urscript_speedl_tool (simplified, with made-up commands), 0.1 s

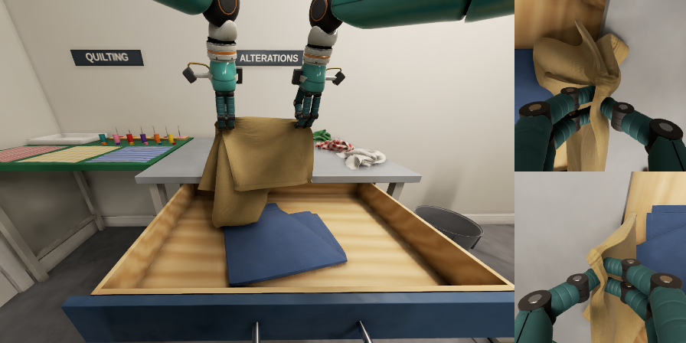R 123 62 508, -6 94 34, 18 35 -92, 0, tips 0 -7 142, 12 10 145, -12 9 145. L -84 61 473, -7 94 34, -19 -35 92, 0, tips 0 7 142, 12 -9 145, -12 -8 145. Base. Head 0 23. Camera 1001, 0 39 92, 100 0 0

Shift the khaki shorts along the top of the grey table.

right: speedl(in_tool([-0.010, -0.065, -0.134, 0.33, 0.06, 0.12]), a=5)
right: rq_move(255)
right: set_thumb([0.000, 0.000, 0.000])
right: set_index([0.000, 0.000, 0.000])
right: set_middle([0.000, 0.000, 0.000])
left: speedl(in_tool([0.003, 0.091, -0.114, -0.25, -0.05, 0.08]), a=5)
left: rq_move(255)
left: set_thumb([0.000, 0.000, 0.000])
left: set_index([0.000, 0.000, 0.000])
left: set_middle([0.000, 0.000, 0.000])
set_base([0.000, 0.000, 0.00])
set_head([0.00, 0.00])
